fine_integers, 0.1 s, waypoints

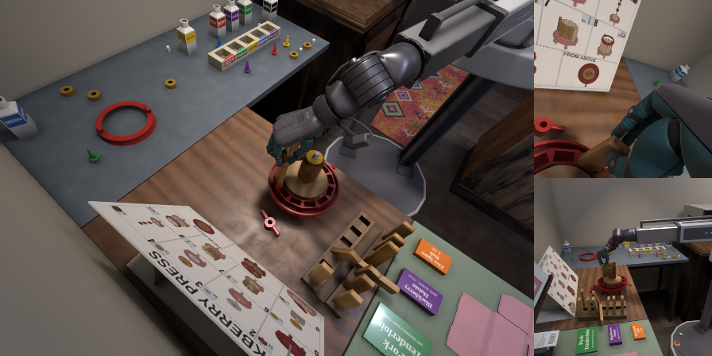R 665 -472 166, 1 -2 -100, 45 -89 2, 13, tips 15 32 122, 23 60 122, 6 60 123, -8 29 73, -16 29 63. Base. Camera 1023 -443 641, -53 -9 -85, -33 94 10
66469,-47161,16648,30378,7176,8,1288,1502,3213,12155,2284,6037,12189,629,5965,12335,-763,2928,7304,-1608,2934,6326,0,0,0

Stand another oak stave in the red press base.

66909,-46576,18669,30343,7187,95,2861,1504,2537,12149,2333,7013,12289,629,6939,12277,-865,3028,7554,-1711,3034,6725,44,-17,1
